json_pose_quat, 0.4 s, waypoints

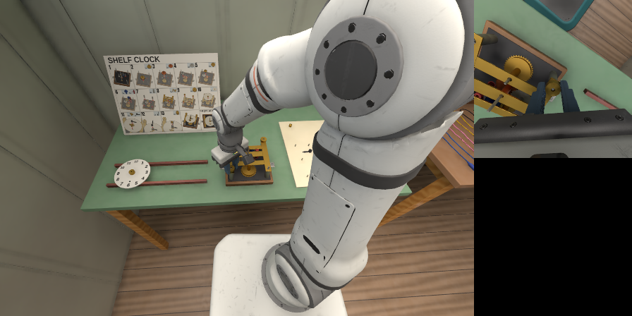R 367 172 83, 0 0 -100, -65 76 0, 23. Camera -2 150 625, 60 0 -80, 0 -100 0
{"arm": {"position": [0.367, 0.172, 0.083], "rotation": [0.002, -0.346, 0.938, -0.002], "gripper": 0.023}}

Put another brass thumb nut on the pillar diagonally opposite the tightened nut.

{"arm": {"position": [0.367, 0.172, 0.082], "rotation": [0.002, -0.372, 0.928, -0.002], "gripper": 0.038}}
